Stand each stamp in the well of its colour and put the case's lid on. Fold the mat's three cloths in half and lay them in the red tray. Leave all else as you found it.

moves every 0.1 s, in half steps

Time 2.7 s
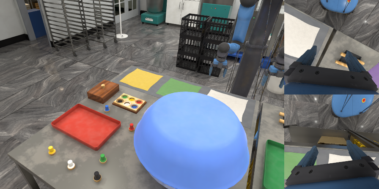C535 R648689589500600500597500474094e700647648 L710667517500600500597500474094e761632573

hold
E491496
E467487
E434475
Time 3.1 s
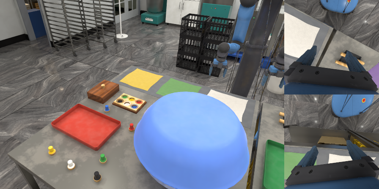C535 R648689589500600500597500474094e700647648 L709667517500600500597500474094e761632573

E402462
E379453
E370449
E376452
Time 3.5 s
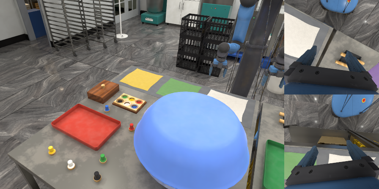C535 R648689589500600500597500474094e700647648 L709667517500600500597500474094e761632573

E396460
E428472
hold
hold
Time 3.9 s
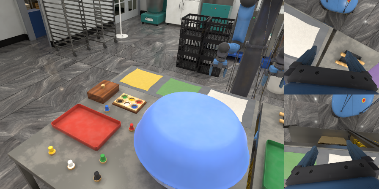C535 R648689589500600500597500474094e700647648 L710667517500600500597500474094e761632573

hold
hold
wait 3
B500499498
B499495494
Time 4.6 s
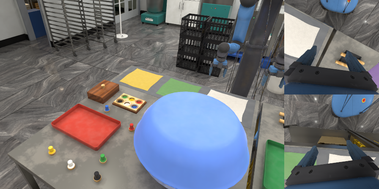C535 R648689589500600500597500474094e700647648 L709667517500600500597500474094e761632573

B498488487
B497482480
B497476474
B496471468
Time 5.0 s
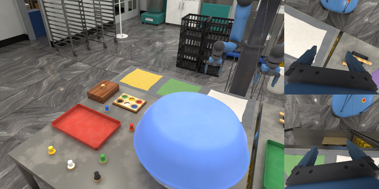C535 R639688598499600500595501469094e693647653 L696667523500600500595500469094e750632576

B495466462
B493462457
B492458453
B492455450
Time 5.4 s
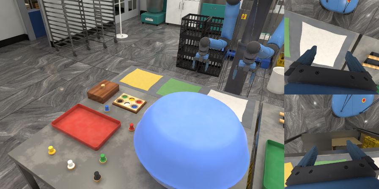C535 R621689616500600500591500458094e680647668 L669667535500600500591500458094e726632584

B492452447
R499500502 B491450444
B490449442
L501498502 B490449442
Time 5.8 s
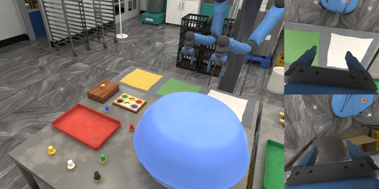C535 R595689653500600500581500442094e665647690 L627667565500600500581500442094e696632599

B491449442
B491449443
B491451444
B491453446
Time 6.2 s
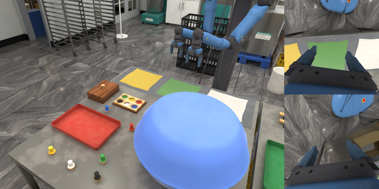C535 R579689691500600500570500428094e654647715 L595667598500600500570500428094e668632619

B492455450
B493459454
B494463458
B495468463
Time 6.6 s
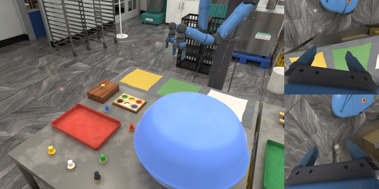C535 R571689721500600500560500420094e648647736 L575667627500600500560500420094e649632640

B496472469
B497478475
B498484481
B498489488
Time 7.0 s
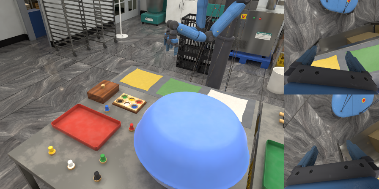C535 R568689743500600499552500414094e647647748 L563667649500600500552500414094e639632652

B499495495
hold
hold
hold
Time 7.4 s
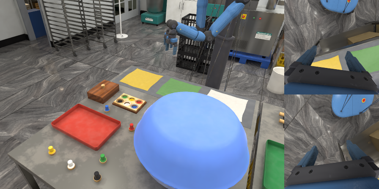C535 R569689744499600500551500414094e647647750 L562667650500600500551500414094e638632654

hold
hold
hold
hold
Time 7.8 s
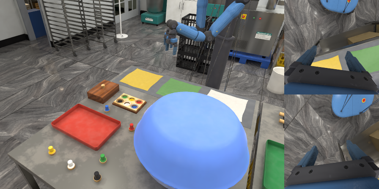C535 R568689745500600500551500414094e647647750 L562667651500600500551500414094e638632654

hold
hold
hold
B500497502
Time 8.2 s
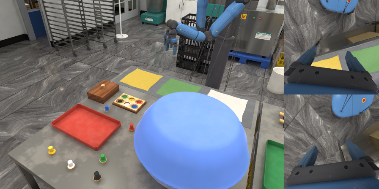C535 R569689744499600500551500414094e647647750 L562667650500600500551500414094e638632654

B501492504
B502487507
B502483509
B502479511
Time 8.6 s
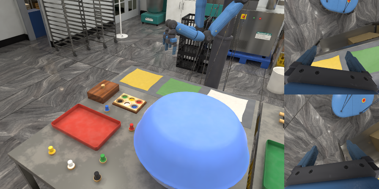C535 R565688746499600500553500415094e643647753 L560667652500600500552500415094e636632657

B503475513
B504471516
B505467518
B505463520
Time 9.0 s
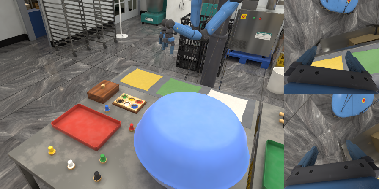C535 R556688751499600500557500418094e633647762 L556666656500600500556500417094e631632665

B506460522
B506456524
B507453526
B507450527
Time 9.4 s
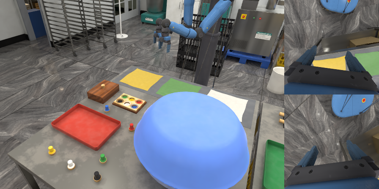C535 R541688757499600500562500422094e617647773 L547667663500600500562500422094e622632677

B507448528
B508446530
B509444532
B509442532
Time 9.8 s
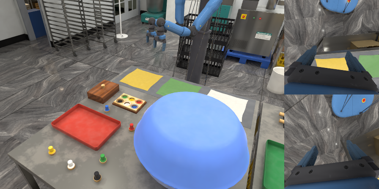C535 R522688762499600500569500428094e596647786 L537666669500600500569500428094e610632690

B508440533
B509439533
B509438534
B509437534
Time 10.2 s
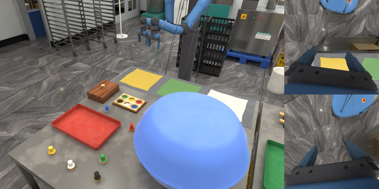C535 R499689767500600500577500436094e571647798 L525666676500600500576500436094e595632704

B509437535
B510438534
B510438534
B509438534
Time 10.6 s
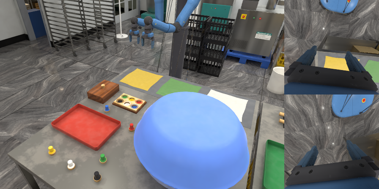C535 R476689769500600500583500444094e544647807 L511666681500600500583500444094e578632717

B509439534
B509441533
B508442531
B508444530
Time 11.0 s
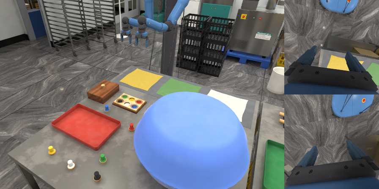C535 R454689768500600500588500453094e518647814 L498667685500600500588500453094e561632727

B508446530
B507449529
B506452527
B506454525
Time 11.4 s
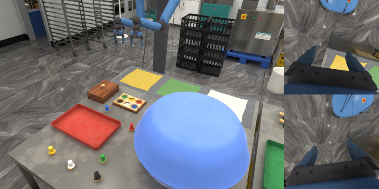C535 R435689766500600500592500461094e495647817 L486667687500600500592500461094e545632735

B506457523
B506461521
B505465519
B504468517
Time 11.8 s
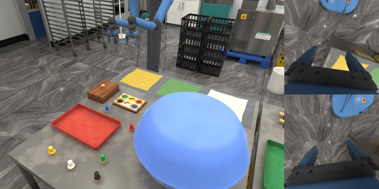C535 R421689764500600500594500467094e477647818 L476667688500600500594500467094e533632740

B503472516
B503476513
B503480511
B502485508
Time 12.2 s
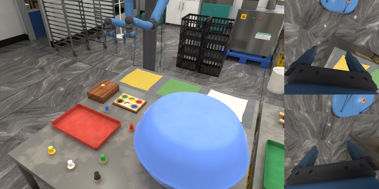C535 R412689761500600500596500471094e466647818 L471667688500600500596500471094e525632742

B501489506
B501494504
B501497502
B500497502
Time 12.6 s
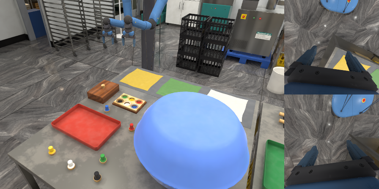C535 R409689760500600500596500473094e462647818 L469667688500600500596500473094e522632743

B500494505
B500490509
B501485512
B501480515
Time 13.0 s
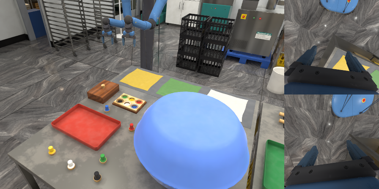C535 R408688759499600500597500474094e458647818 L470667688500600500597500474094e520632744

B502476518
B502473521
B502470525
B503467528
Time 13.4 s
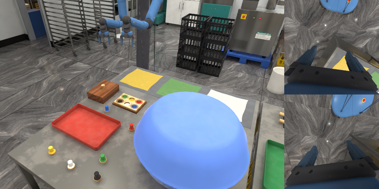C535 R399689754500600500598500481094e446647817 L465667688500600500598500481094e513632747

B503463530
B503460533
B504457536
B504454538
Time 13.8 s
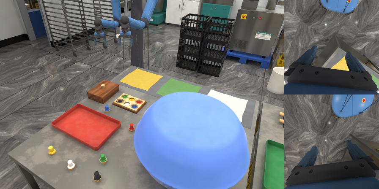C535 R390688748500600500600500490094e429647813 L462667687500600500599500490094e502632751

B504451539
B505449541
B505447543
B505445545
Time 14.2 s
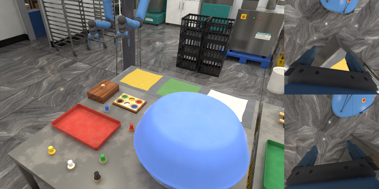C535 R376688735500600499600500504094e407647806 L455666685500600500600500504094e488632753

B505443547
B506442548
B506441548
B506440549
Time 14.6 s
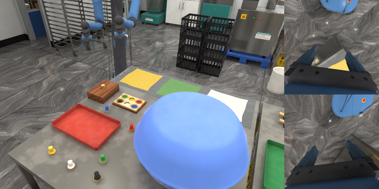C535 R363688720500600499598500519094e384647795 L449666682500600500598500519094e472632755

B506440549
B506440550
B506440550
B506440549
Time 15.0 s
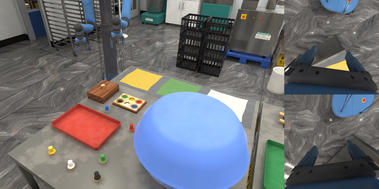C535 R352689702500600499594500534094e362647779 L444667678500600500594500534094e454632753

B506440549
B506441548
B505442547
B505444546
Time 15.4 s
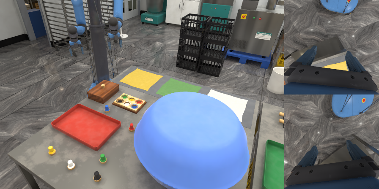C535 R345689683500600500588500548094e342647761 L438667673500600500588500548094e438632749

B505446545
B505448543
B505450541
B504452539
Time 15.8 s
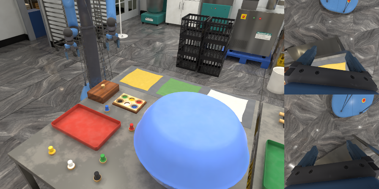C535 R341689668500600500582500558094e328647743 L435667669500600500582500558094e424632744

B504455537
B503458535
B503461532
B503464529
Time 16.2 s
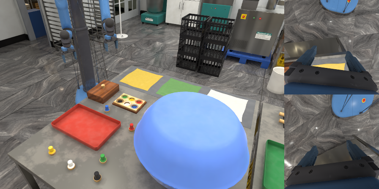C535 R339689651500600500574500568094e318647726 L432667664500600500574500567094e413632738

B503468526
B502471524
B501475521
B501479517
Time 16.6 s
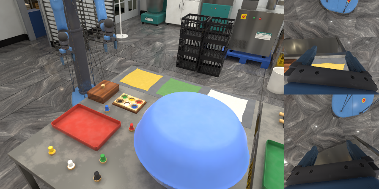C535 R339689641500600500568500573094e312647714 L431667661500600500569500573094e406632733

B501483514
B501487511
B501491507
B500495504
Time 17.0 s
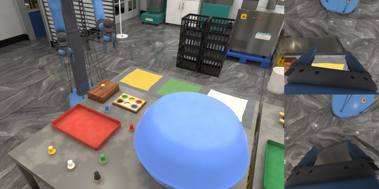C535 R339689636500600500566500575094e309647709 L430667659500600500566500575094e403632731

hold
B500497501
B501493502
B500488505
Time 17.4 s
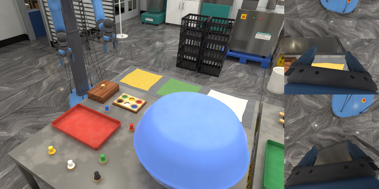C535 R339688636500600499565500576094e309647707 L430666659500600500566500576094e402632730

B500484506
B500480507
B501476509
B501472511
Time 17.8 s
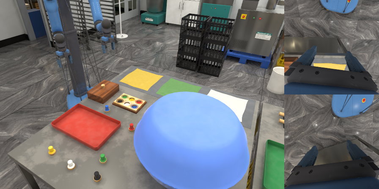C535 R336689629500600500564500577094e304647700 L426667654500600500564500577094e397632725

B501469512
B501466513
B501463514
B501460516
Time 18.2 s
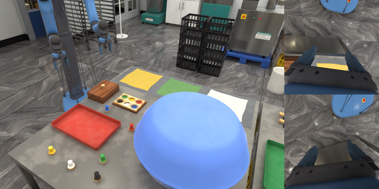C535 R331688617500600499561500580094e297647687 L421667647500600500561500580094e389632716

B502457517
B502454518
B502452518
B501450519
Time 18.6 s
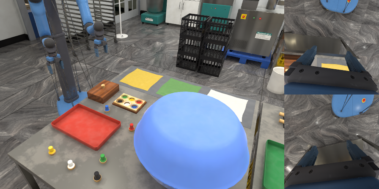C535 R326689601500600500556500583094e288647669 L414667636500600500556500583094e378632703

B502447520
B502445521
B502444522
B502443523
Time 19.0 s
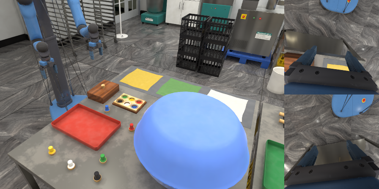C535 R321689582500600500551500586094e278647648 L406667622500600500551500586094e366632687

B503442523
B503441522
B502441523
B502441523
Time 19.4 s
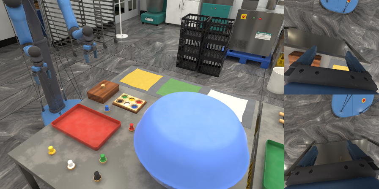C535 R317689561500600500544500590094e269647623 L399667607500600500544500590094e354632668

B502441523
B502440523
B502441523
B503442522
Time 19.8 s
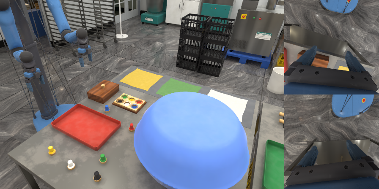C535 R314689542500600500539500592094e262647598 L393667593500600500539500592094e344632649

B503444522
B502446521
B501447520
B501449520
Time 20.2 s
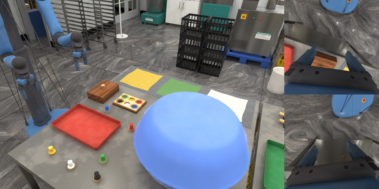C535 R313689519500600500532500595094e257647574 L388667575500600500532500595094e335632631

B502451519
B502454518
B502456517
B501459516
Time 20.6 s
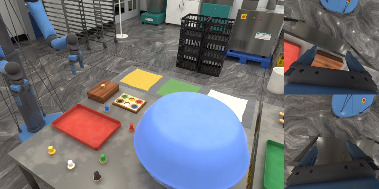C535 R313689501501600500526500597094e255647554 L385667562500600500526500597094e329632615

B501462515
B501465513
B501469512
B501473511
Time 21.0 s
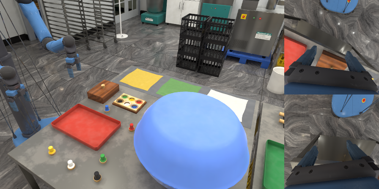C535 R314689488500600500522500598094e253647538 L383667552500600500522500598094e325632602

B500476509
B500479508
B500483507
B501488505
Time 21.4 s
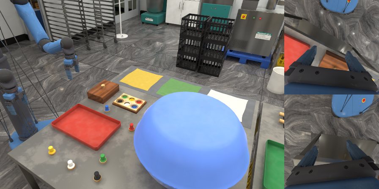C535 R314689481500600500519500598094e253647529 L382667546500600500519500598094e323632595

B501492503
B500496501
hold
hold
